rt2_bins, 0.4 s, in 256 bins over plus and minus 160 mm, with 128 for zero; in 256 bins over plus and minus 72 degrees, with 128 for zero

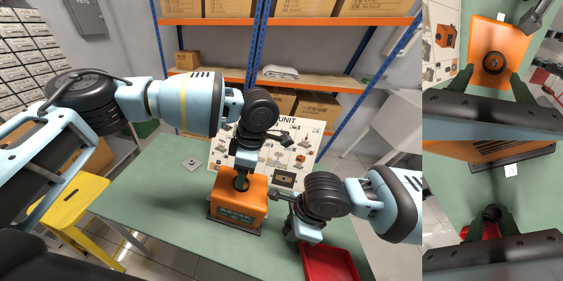R 386 -187 859, -1 0 -100, 100 -10 -1, 33. L 457 -20 1003, 0 1 -100, -100 10 1, 72. Base. Head 12 40. Camera 187 17 1344, 75 15 -64, 20 -98 0

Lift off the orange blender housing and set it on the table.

0 128 128 110 128 128 128 202 128 128 128 128 128 128 88 128 128 128 128 128
